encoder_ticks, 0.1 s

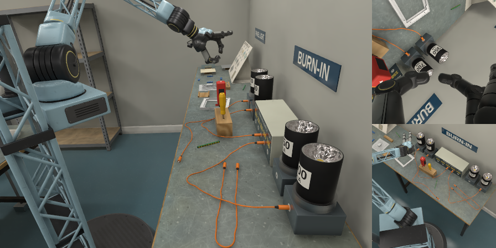R joints -50 48 -71 119 -64 -25 76, 804 -112 330, 69 -29 -66, 72 18 67, 18, tips 0 -22 158, 30 124 157, 0 19 160, -30 122 159. Torso joints 575. Base. Camera -148 -926 547, 58 69 -43, 74 -67 -8
1481,2595,1235,3403,1320,1761,2913,18,0,-22,158,30,124,157,0,19,160,-30,122,159,575,0,0,2048

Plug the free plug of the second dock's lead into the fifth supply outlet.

1480,2540,1226,3462,1283,1763,2926,17,0,-21,157,30,124,157,0,19,160,-30,126,155,574,0,0,2048
